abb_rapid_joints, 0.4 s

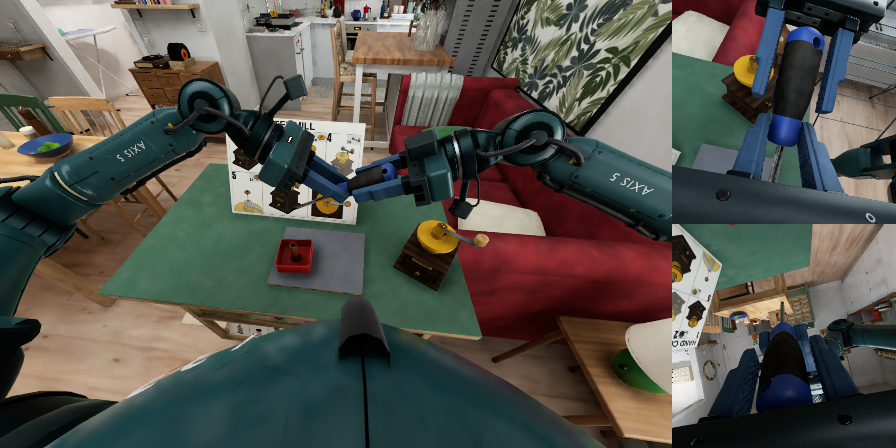R joints 74 51 -68 120 -66 43 -31, 399 -11 1171, 4 91 -42, -100 5 0, 47. L joints 69 46 -58 116 -72 61 -27, 400 25 1158, -1 -82 -58, -100 1 0, 27. Torso joints 469. Base. Head 5 48. Camera 108 7 1395, 67 6 -74, 9 -100 0
T_ROB_R: MoveAbsJ [73.7,51.2,-67.9,119.7,-65.7,43.1,-30.9], vmax, fine, tool0;
T_ROB_R: g_MoveTo 47.2;
T_ROB_L: MoveAbsJ [69.4,46.3,-58.4,116.4,-72.1,60.9,-27.2], vmax, fine, tool0;
T_ROB_L: g_MoveTo 26.5;
Set_torso [469.2];
Set_base [0.0,0.0,0.0];
Set_head [4.9,48.1];

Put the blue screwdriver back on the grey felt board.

T_ROB_R: MoveAbsJ [73.6,51.8,-67.5,120.0,-65.2,43.5,-31.3], vmax, fine, tool0;
T_ROB_R: g_MoveTo 55.9;
T_ROB_L: MoveAbsJ [69.4,46.3,-58.4,116.5,-72.2,60.9,-27.1], vmax, fine, tool0;
T_ROB_L: g_MoveTo 0.0;
